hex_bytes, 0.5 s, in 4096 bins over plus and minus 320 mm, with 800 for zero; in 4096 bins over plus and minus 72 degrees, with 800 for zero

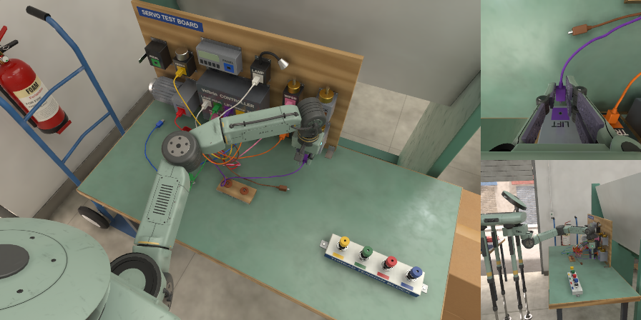R 159 922 623, 4 100 8, -89 0 46, 17. Base. Camera 1008, -5 83 56, 100 6 0

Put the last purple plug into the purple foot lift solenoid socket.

76A8058097FE8027F0FFE800800800
